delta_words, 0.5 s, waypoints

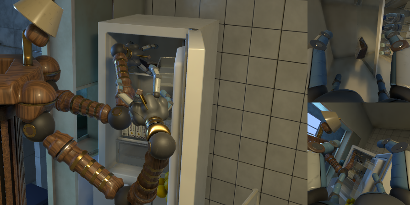R -28 376 1378, -24 -37 90, 89 29 36, 150, tips 0 -85 179, 85 0 179, 0 85 179, -85 0 179. L -53 457 2323, 39 29 87, 56 68 -48, 195, tips 0 110 179, 110 0 179, 0 -110 179, -110 0 179. Camera 2267, 1 29 96, 100 -4 0

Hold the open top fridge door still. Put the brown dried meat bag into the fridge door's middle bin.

R right 160 down 96 away 67 tipnear 20 cw 12 tipleft 21 open 1t500500500i500500500m500500500r500500500 L right 9 up 9 away 82 tipaway 4 cw 1 tipright 2
